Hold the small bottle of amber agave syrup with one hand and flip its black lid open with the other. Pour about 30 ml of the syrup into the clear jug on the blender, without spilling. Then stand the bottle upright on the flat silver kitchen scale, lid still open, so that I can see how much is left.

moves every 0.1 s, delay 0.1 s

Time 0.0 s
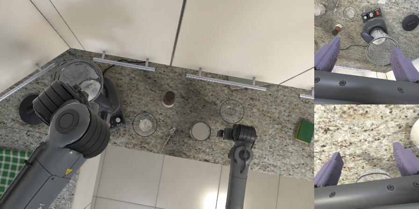C581 R590830263500600500402500517094e571767175 L461683270500600500401500517094e432623200

hold
R499498501502501500500
R498496503505501499500
R496493504509502498500
R494490505513503497500
R493488504515502497500
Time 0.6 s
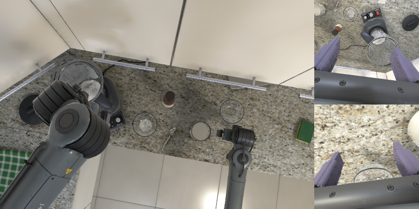C581 R588827265503599513402500520094e569770169 L461683270500600500401500517094e432623200

R494487504516502497500
R495487504516502496500
R495487502516501496500
R496486500516500497500
R497487499516499497500
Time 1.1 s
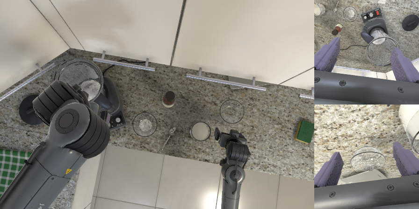C581 R585820266509592539403500523094e568775157 L461683270500600500401500517094e432623200

R498487498517498496500
R498487496517498496500
R497487495516497497500
R498487495515497497500
R499489495513497498500
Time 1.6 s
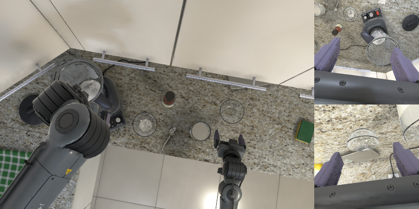C581 R584813264512575565402500519094e566778140 L461683270500600500401500517094e432623200

R500492495510497498500
R499495497506498499500
hold
R500500500501500500500
hold
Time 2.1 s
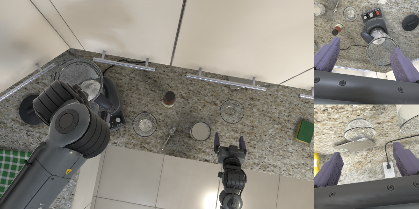C581 R584810263512565575401500515094e565778132 L461683270500600500401500517094e432623200

hold
B500498504
B500493513
B501486526
B501480539
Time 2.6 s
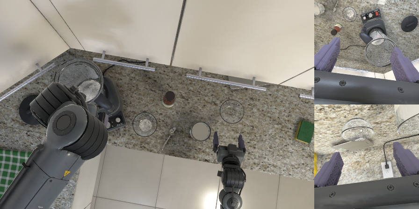C581 R582810264510565575401500513094e566778132 L460683269500600500401500515094e432623199

B502474551
B502469560
B502465567
B503463572
B504462575
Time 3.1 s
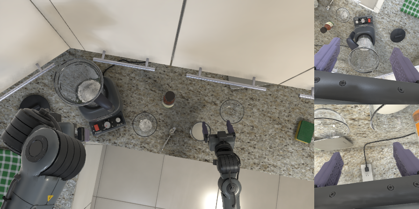C581 R566810280491565575401500488094e583778149 L446683254500600500401500490094e436623179

B504462575
B503463572
B502465567
B502469560
B502474551
